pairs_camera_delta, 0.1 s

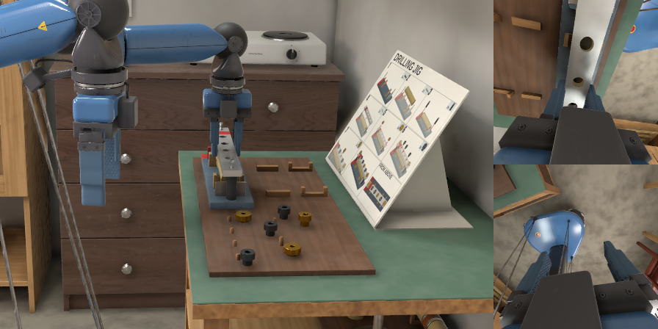R -190 23 1031, -4 95 31, -2 31 -95, 94. L -43 -31 1618, -3 95 31, -99 0 -11, 36. Base. Camera 1295, 4 -95 -31

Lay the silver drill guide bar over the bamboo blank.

R: position x=+0 y=+0 z=+0 | L: position x=+0 y=+1 z=+1 rotation rx=-0.1 ry=+0.1 rz=+0.1 grip=-36 | base forward=+0 left=+0 turn_left=+0.0
